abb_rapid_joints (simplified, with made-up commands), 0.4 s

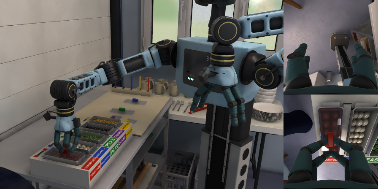R joints 68 31 -65 67 -113 94 0, 582 -224 120, 0 0 -100, -86 -50 0, 11, tips 18 -14 131, 19 14 131, -19 6 128, -19 -7 128. L joints -10 131 33 127 -47 80 -41, 347 221 338, 0 0 -100, 0 -100 0, 112, tips 19 66 131, 19 -66 131, -19 -66 131, -19 66 131. Torso joints 784. Base. Camera 965 608 619, -63 -71 -32, -75 66 1
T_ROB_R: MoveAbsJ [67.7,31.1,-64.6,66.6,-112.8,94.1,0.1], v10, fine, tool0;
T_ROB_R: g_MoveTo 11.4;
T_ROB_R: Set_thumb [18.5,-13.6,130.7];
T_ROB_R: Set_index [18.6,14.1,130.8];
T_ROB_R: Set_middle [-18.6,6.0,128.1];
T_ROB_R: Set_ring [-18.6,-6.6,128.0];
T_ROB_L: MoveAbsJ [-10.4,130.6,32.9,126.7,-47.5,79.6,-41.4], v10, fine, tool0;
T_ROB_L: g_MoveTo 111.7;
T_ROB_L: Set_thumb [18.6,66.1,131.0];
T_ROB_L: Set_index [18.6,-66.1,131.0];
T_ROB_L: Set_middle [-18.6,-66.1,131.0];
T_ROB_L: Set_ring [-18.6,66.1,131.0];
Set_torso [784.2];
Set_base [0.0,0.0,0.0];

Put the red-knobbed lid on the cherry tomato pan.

T_ROB_R: MoveAbsJ [67.4,31.3,-64.7,66.8,-112.9,93.8,-0.4], v10, fine, tool0;
T_ROB_R: g_MoveTo 0.0;
T_ROB_R: Set_thumb [18.4,-5.5,127.7];
T_ROB_R: Set_index [18.6,0.2,124.9];
T_ROB_R: Set_middle [-18.6,1.7,126.2];
T_ROB_R: Set_ring [-18.6,-2.4,126.0];
Set_base [-0.1,-0.1,0.0];
